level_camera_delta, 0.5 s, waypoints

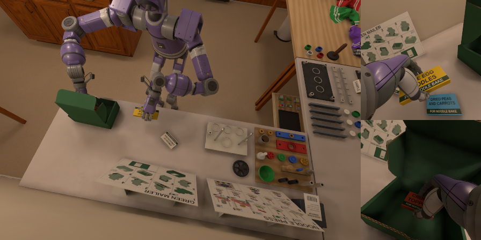R -465 927 485, 29 95 -13, -19 -7 -98, 47, tips 16 16 125, 21 75 125, 4 81 126, -13 81 121. L -150 901 452, -23 97 0, 18 4 98, 52, tips 15 -11 124, 21 -79 125, 4 -78 126, -13 -78 121. Base. Camera 1826, 5 91 42, 100 -5 0

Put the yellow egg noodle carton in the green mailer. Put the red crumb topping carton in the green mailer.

R497561497500501501485t499511498i500497499m500494499r500498500 L461495541500501500485t499488499i500506499m500505499r500502500 B500500500
